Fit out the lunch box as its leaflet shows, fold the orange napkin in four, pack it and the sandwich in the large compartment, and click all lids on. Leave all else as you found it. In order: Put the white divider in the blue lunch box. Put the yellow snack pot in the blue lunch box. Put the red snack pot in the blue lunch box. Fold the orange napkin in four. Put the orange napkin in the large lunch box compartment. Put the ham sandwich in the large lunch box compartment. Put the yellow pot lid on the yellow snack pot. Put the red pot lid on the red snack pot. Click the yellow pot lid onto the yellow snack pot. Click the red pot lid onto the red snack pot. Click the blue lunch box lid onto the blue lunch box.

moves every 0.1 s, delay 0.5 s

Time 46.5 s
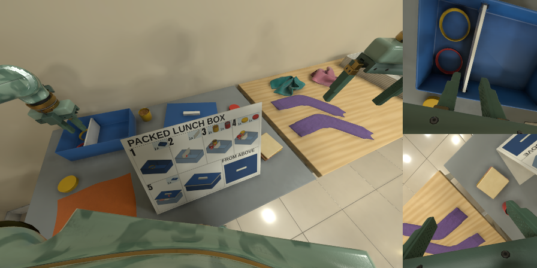C555 R595562316500600499401500511110e628516252 L375612329500600500596500528030e365542259 E507554

hold
hold
L500500500
hold
hold
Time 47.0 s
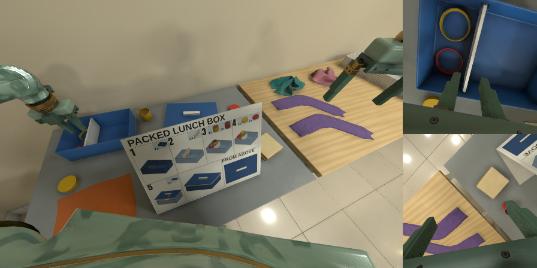C555 R595562316500600499401500511110e628516252 L375612329500600500596500528030e365542258 E507554

L511501509500505500514
L523501520500510500529
L531502528500514500500e513500532
L536502531500516500514
L537502532500517500500
L537503532500517500514
L536503533501516500500
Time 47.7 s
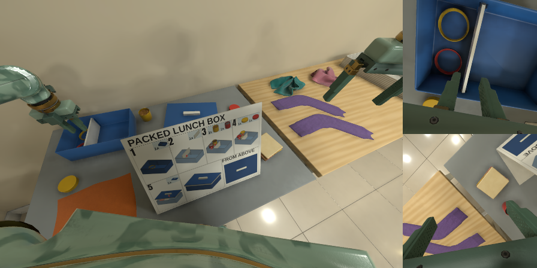C555 R595562316500600499401500511110e628516252 L377613331500600500597500525038e366542261 E507554

L537503533501517500500
L536504532501517500500
L536506532501516500500
L535509532501516500500
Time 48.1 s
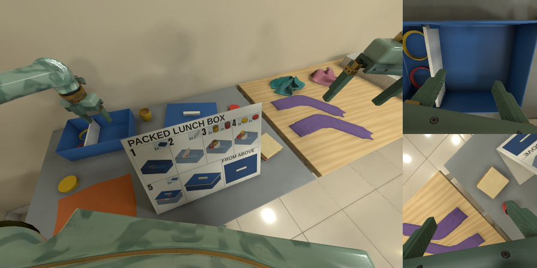C555 R595562316500600499401500511110e628516252 L392614344500600499600500501073e373543276 E507554

L532513529501516500500
L524516521501512500500
L513517512501507500500
L505511505
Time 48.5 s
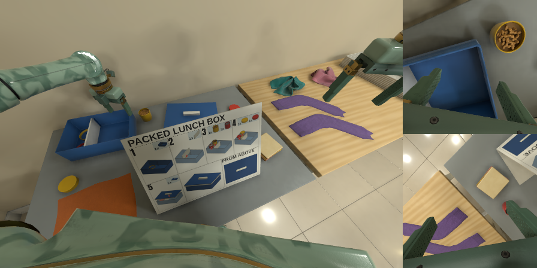C555 R595562316500600499401500511110e628516252 L408616359500600499597499476087e386546292 E507554

hold
hold
hold
hold
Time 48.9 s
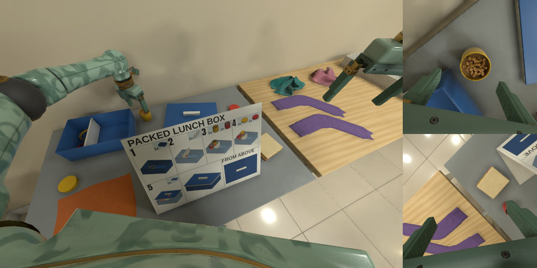C555 R595562316500600499401500511110e628516252 L422623372501600499588499453087e404552304 E507554

L499499500
L499498500
L500498500
L500499500
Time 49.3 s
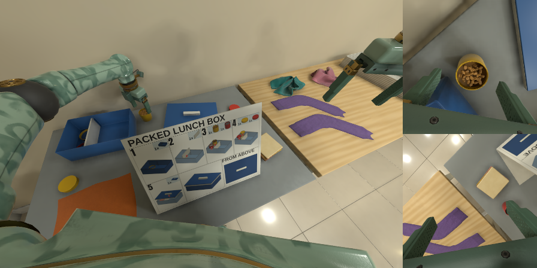C555 R595562316500600499401500511110e628516252 L423624373501600500588499452087e405553304 E507554

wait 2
L502510498500500501500
L503519496e504506501
L502521497
L500518499
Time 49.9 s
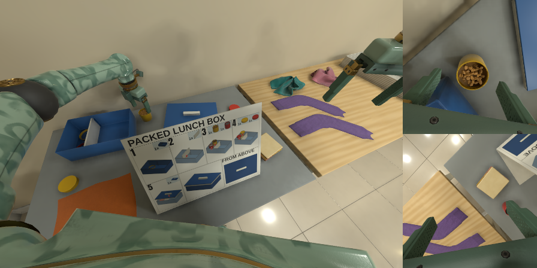C555 R595562316500600499401500511110e628516252 L423624373501600500588499452087e405553304 E507554

L500510499
L500502500
hold
L500500499500500500461
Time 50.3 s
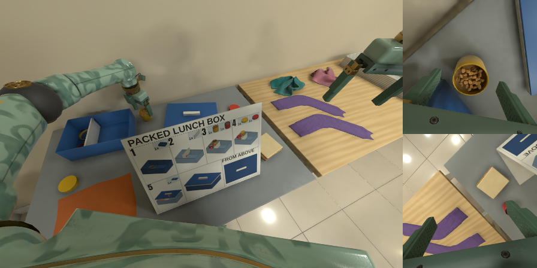C555 R595562316500600499401500511110e628516252 L424630372500600500588500452087e406554304 E507554

hold
hold
hold
hold
L500499500500500500492
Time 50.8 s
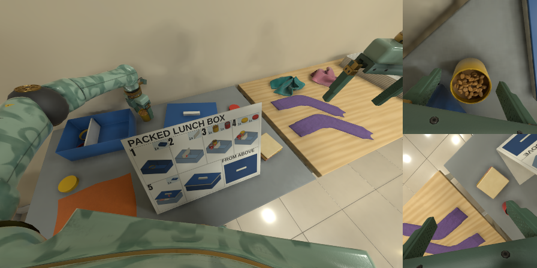C555 R595562316500600499401500511110e628516252 L424633372500600500588500452087e408557305 E507554

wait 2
R493511510501498500494 L500483499
R485522521502495500489 L500465499
R480529527501493500500 L499454500
R477533530500493500495 L497450499
R476535532501492500500 L486455494
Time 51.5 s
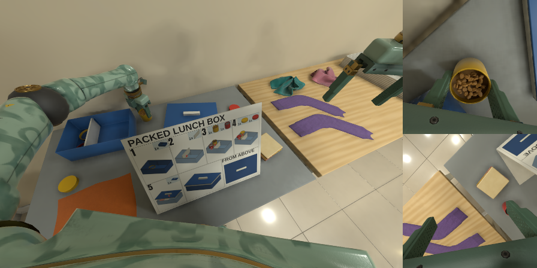C555 R595562316500600499401500511110e628516252 L424634372500600500588500452055e408557305 E507554

R477534532501492500494 L473464488e475479486
R476534532501493500500 L462479483
R476535532501492500500 L454493479
R476536533501492500500 L450501478
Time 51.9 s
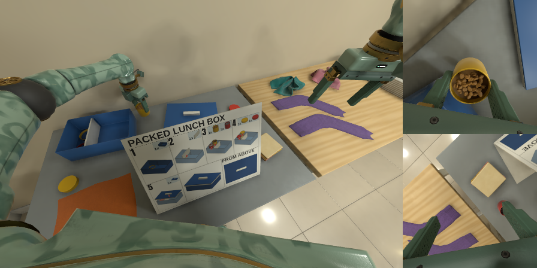C555 R589570324500600500400500505099e625519260 L424621372500600500588500452055e403550304 E507554

R476535533501492500500 L450503479500501500500
R476535532501492500500 L451503479
R477537531501492499500 L451504478
R480540527501492499500 L452504479
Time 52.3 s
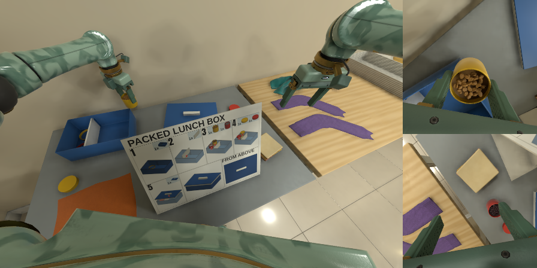C555 R579586338500600499400500493088e616526275 L413606368500600500588500452055e393542298 E507554

R484542521501493500500 L452504479
R492537512 L453504479
R497528505 L455502480
R500516501 L462502483
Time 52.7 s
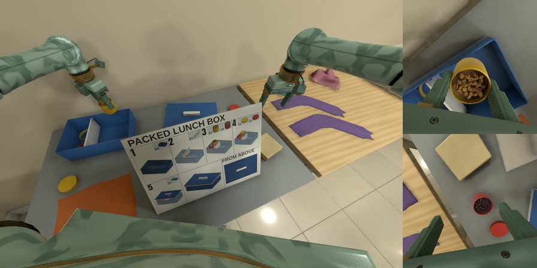C555 R567604354500600499402499480088e597539291 L389607357500600500587500451055e378543284 E507554

R500505500 L472502488
L485501493
hold
hold
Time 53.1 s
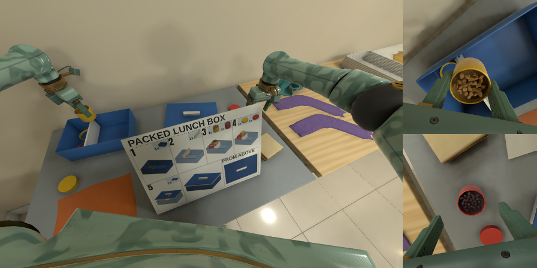C555 R562620361500600499404499472088e587548295 L370609348500600500587500451055e374544276 E507554

hold
hold
hold
R500499499 L501499500
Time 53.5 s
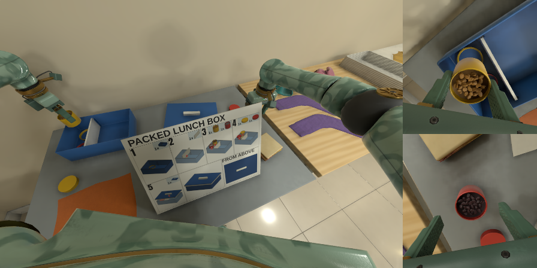C555 R561624361500600500404500472088e585551295 L358610343500600500587500452055e371544272 E507554

hold
R500499499
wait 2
R499511497 L501511498
R498522496501499500500 L501523498
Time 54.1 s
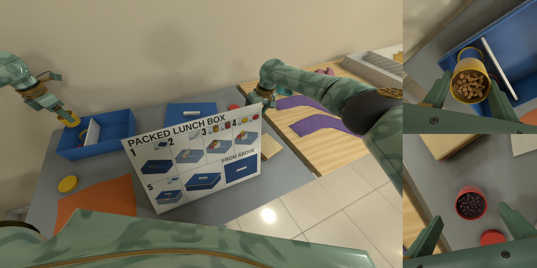C555 R561624361500600500404500472088e585551295 L358610343500600500588500452055e371544272 E507554

R499524498 L500528499e503505504
R500520499500500500500 L500528500
R500511499 L500525500
L500523499
L500518499
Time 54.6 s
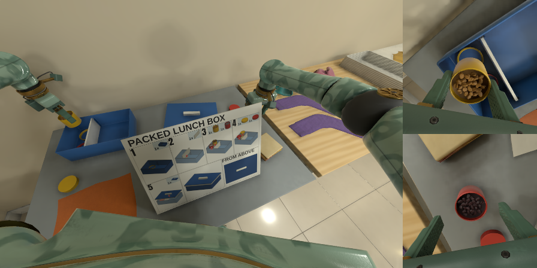C555 R561626361500600500404500472088e585552295 L358612343500600500588500452055e371545273 E507554

L501513499
L500510499
L500509500
L500505500500499500500
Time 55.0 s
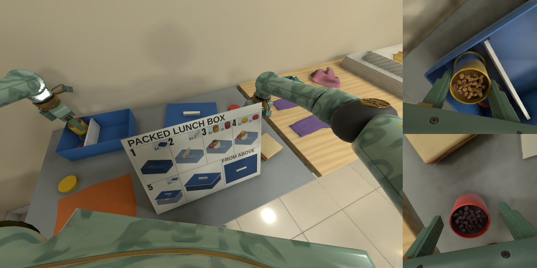C555 R561634360500600500404500472088e583557294 L358626343500600500588500452055e373549275 E507554

hold
L500502500
hold
R500500500500500500461 L500502500500500500511
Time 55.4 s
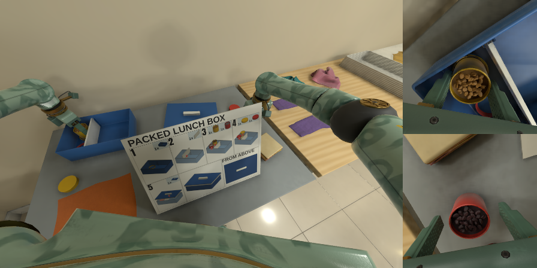C555 R561634360500600500404500472088e583557294 L358631342500600500587500452055e374551276 E507554

hold
hold
L500500499
hold
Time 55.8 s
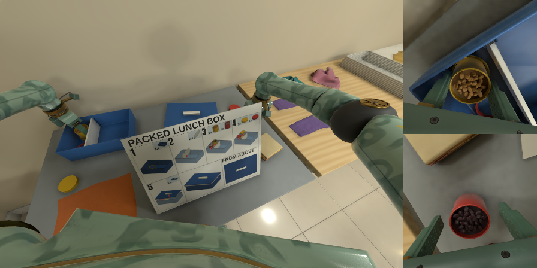C555 R561634360500600500404500472088e583557295 L358632343500600500588500452055e374552277 E507554

R500499499500500500492
hold
R500499500
hold
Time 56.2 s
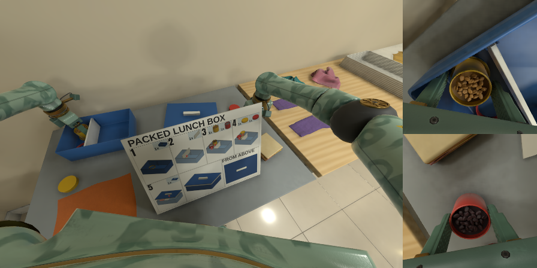C555 R561634360500600500404500472055e583557294 L358633343500600500588500452066e375552277 E507554

R500497500 L500497500
R500484499e506487501 L500488500
R501469499 L500478499
R504465497500496500500 L500470499
R505468497500492500500 L500467499
R505477497500488500500 L501472500
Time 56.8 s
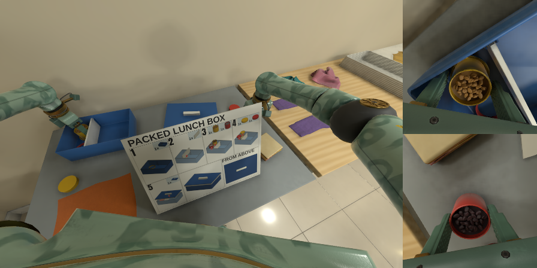C555 R561634360500600500404500472055e583557294 L358633343500600500588500452066e375552277 E507554

R505485497499484500500 L500480500
R505489497499482500500 L500490499
R507489497500482500500 L500496500
R508490497500483500500
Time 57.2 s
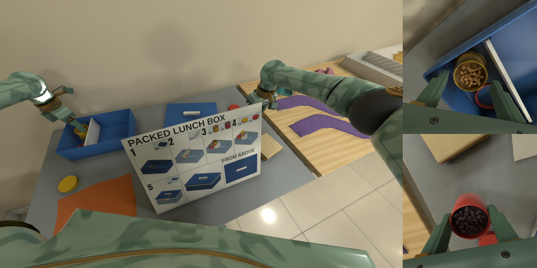C555 R562621360500600501406500466055e589548294 L358621343500600500588500452066e372547274 E507554

R508492496500483500500
R509493495500483499500
R510494495500482499500
R510495495500483500500
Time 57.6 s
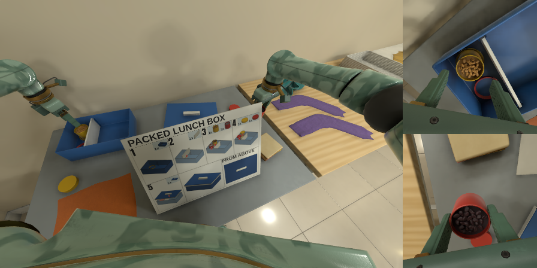C555 R564616359500600500416500445055e592546293 L358616343500600500588500452066e371545273 E507554

R510496495499483500500
R511496495499483500500
R511497495500483500500
R511498495500482500500e509498494
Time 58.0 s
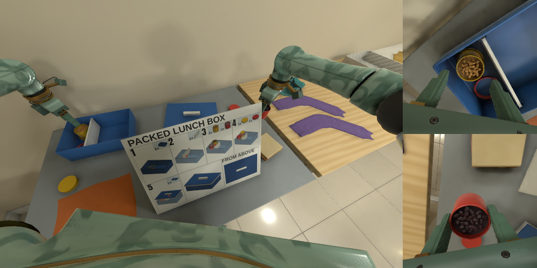C555 R568612357500600501434501425055e596545291 L358615343500600500588500452066e371545273 E507554

R510499495500483500500
R509499496500487500500
R507499497500491500500
R503499498500495500500
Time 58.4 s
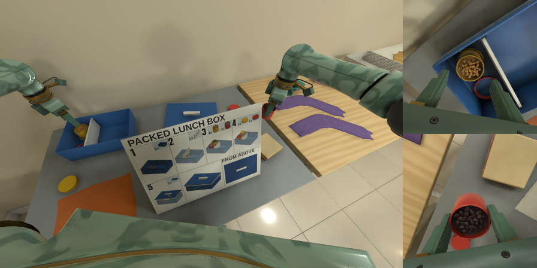C555 R574610355500600500460500409055e601546288 L358616343500600500588500452066e371545273 E507554

hold
R500500499
hold
hold
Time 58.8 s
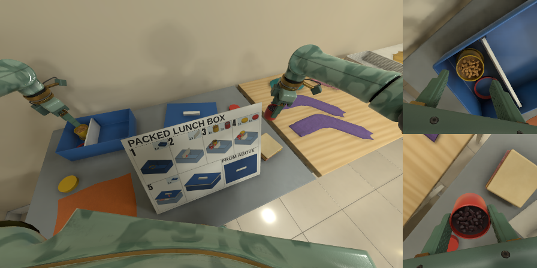C555 R577610353500600500478500402055e604546286 L358616343500600500588500452066e371545273 E507554

hold
B500500502
B500501507
R500499499500499500500 B500502515
B501504524
B501505531
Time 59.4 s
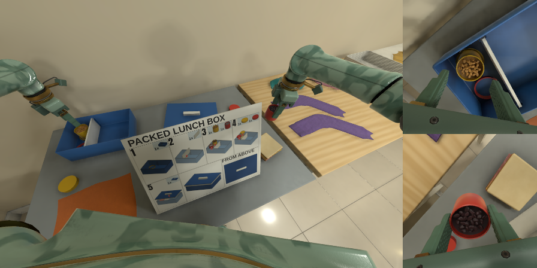C555 R578610353500600500481500402055e604546286 L358616343500600500588500452066e371545273 E507554

B501506538
B501507546
B501507552
B501508558
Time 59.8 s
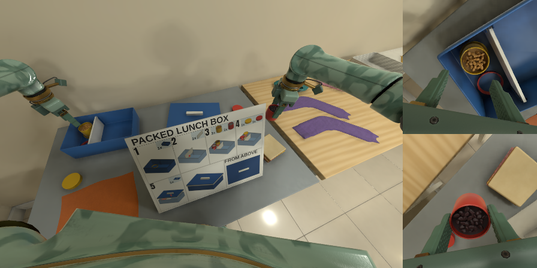C555 R577610353499600500482500402055e604546286 L358615343500600500588500452066e371545273 E507554

B501509563
B501510568
B501511571
B502512575
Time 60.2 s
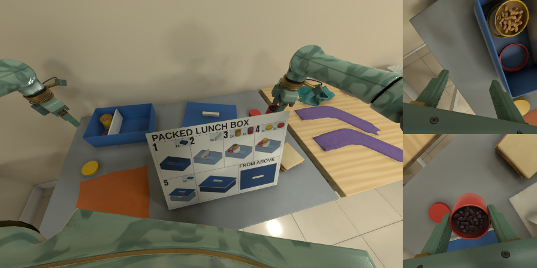C555 R578610353499600500482500402055e606546283 L358616343500600500588500452066e373545275 E507554

B502511577
B501511580
B501512581
L500499498 B501512580
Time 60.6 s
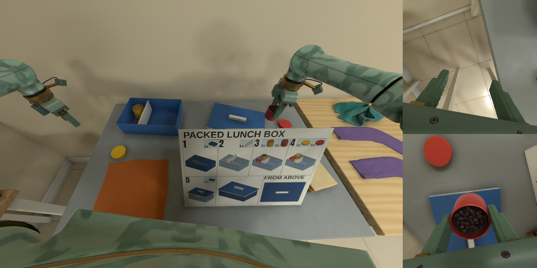C555 R577610353499600500482500402055e604546286 L358616343500600500588500452066e371545273 E507554

B501512581
B502512579
B502511576
B501511575
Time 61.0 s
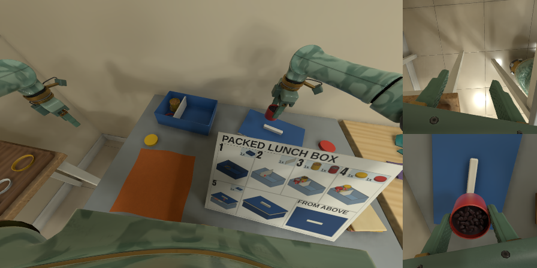C555 R578610353499600500482500402055e607546282 L358616343500600500588500452066e374545276 E507554

B501511570
B501510565
B501509560
B501508555
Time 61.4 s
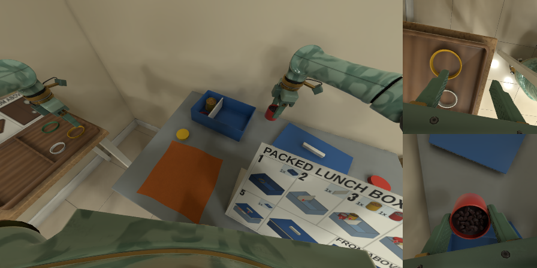C555 R578610353500600500482500402055e604546286 L358616343500600500588500452066e371545273 E507554

B501507548
B501506542
B501505536
B501504528
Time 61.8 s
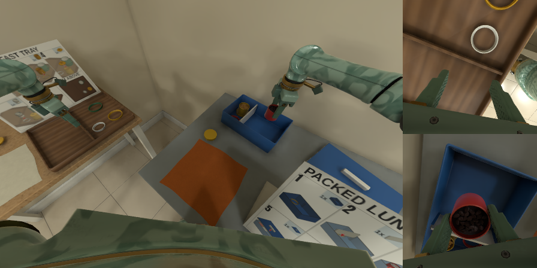C555 R578610353500600500482500402055e607546283 L358616343500600500588500452066e374545276 E507554

B501503519
B500502512
hold
hold
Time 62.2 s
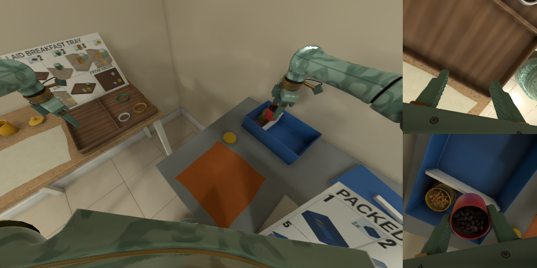C555 R578610353500600500482500402055e606546284 L358616343500600500588500452066e373545275 E507554

hold
hold
hold
hold
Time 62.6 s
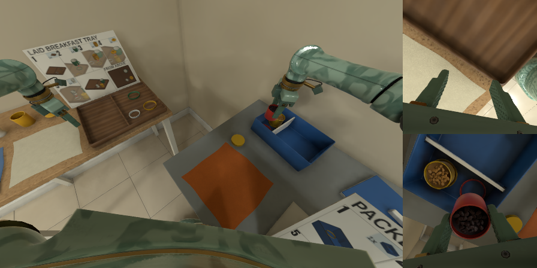C555 R578610353500600500482500402055e605546286 L358616343500600500588500452066e372545273 E507554

R500510496500501500500
R500521493
R500527495
R500529498
R499528499
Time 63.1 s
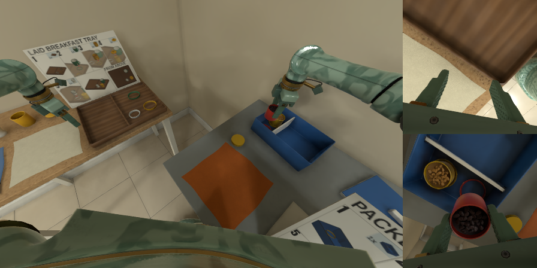C555 R578610353499600500482500402055e605546286 L358616343500600500588500452066e371545273 E507554

R500526500
R501520500
R500514499
R500511499
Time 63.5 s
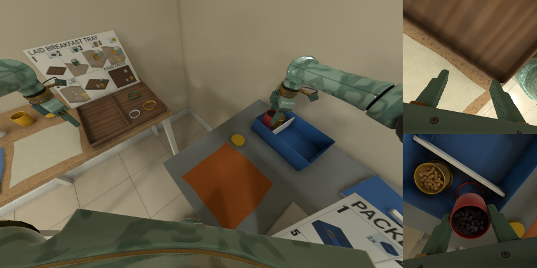C555 R578618351499600500481500402055e605550285 L358616343500600500588500452066e371545273 E507554

R500510500
R500506500
hold
hold
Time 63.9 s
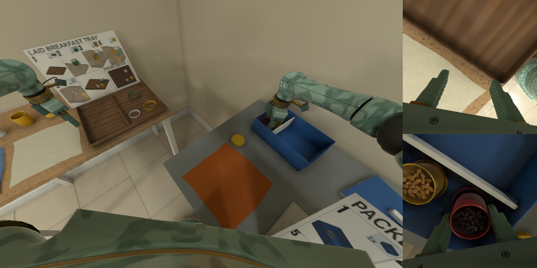C555 R578630351499600500481500402055e603556285 L358616343500600500588500452066e371545273 E507554

hold
R499503500500501499511
hold
R500502500
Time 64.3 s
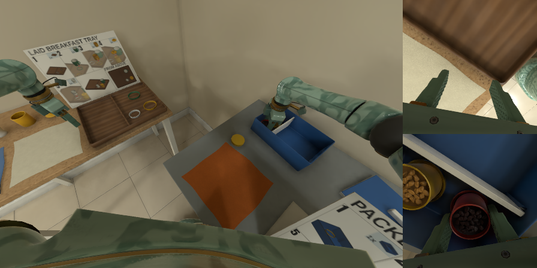C555 R578633351500600500481500402055e602558286 L358616343500600500588500452066e371546273 E507554

hold
hold
hold
hold
R500487500
